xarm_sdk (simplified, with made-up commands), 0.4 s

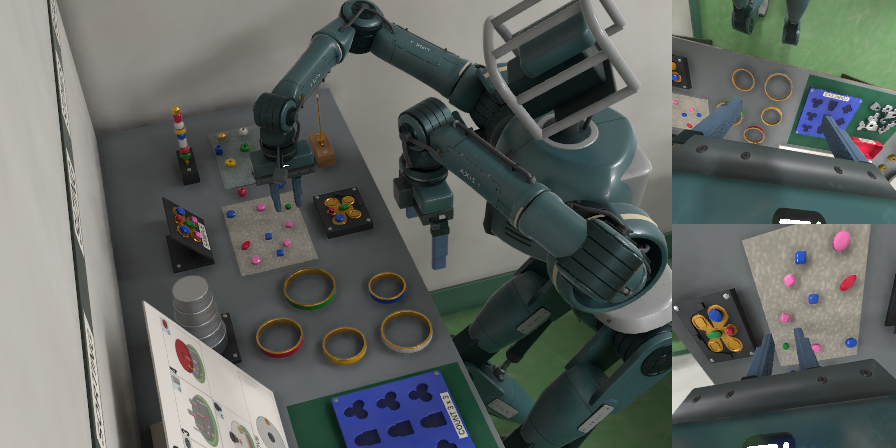R 477 -214 50, -1 0 -100, 100 2 -1, 28. L 324 138 230, 0 0 -100, 0 100 0, 110. Base. Camera 675 1144 1227, -15 -72 -67, -96 26 -6
right.set_servo_cartesian([476.5, -214.2, 50.1, -179.3, -0.1, 90.9])
right.set_gripper_position(219)
left.set_servo_cartesian([324.0, 137.8, 229.7, -179.9, 0.0, 180.0])
left.set_gripper_position(850)
base.move(0.0, 0.0, 0.0)

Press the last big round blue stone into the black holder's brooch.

right.set_servo_cartesian([559.4, -254.6, 39.2, -179.8, 0.1, 91.4])
left.set_servo_cartesian([324.1, 137.7, 229.7, -179.9, 0.0, 180.0])
base.move(-0.2, -0.1, 0.0)
